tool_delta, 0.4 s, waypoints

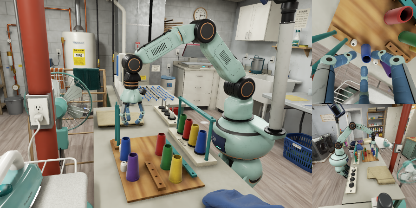R -95 345 858, 0 100 0, 44 0 -90, 39, tips 0 -28 146, 23 13 147, -24 14 147. Base. Camera 525, 2 29 96, 100 -5 0

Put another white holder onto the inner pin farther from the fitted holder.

R443593552500500482500t500500500i500500500m500500500
